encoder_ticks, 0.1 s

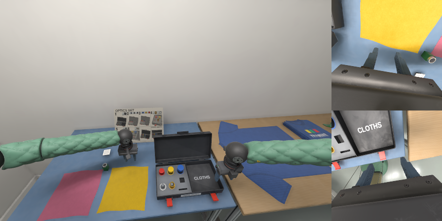R joints 93 65 -123 134 -112 67 -115, 503 -295 183, 0 0 -100, 13 -99 0, 70. L joints 64 54 -90 113 67 -77 69, 648 247 116, 0 0 -100, -13 99 0, 45. Torso joints 858. Base. Camera 151 2 837, 83 2 -55, 2 -100 0
3101,2790,647,3571,773,2813,743,70,2775,2663,1025,3338,2810,1174,2838,45,858,0,0,2048

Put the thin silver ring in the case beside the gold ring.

3101,2790,647,3570,773,2812,743,70,2783,2670,1034,3283,2836,1186,2774,48,858,0,0,2048
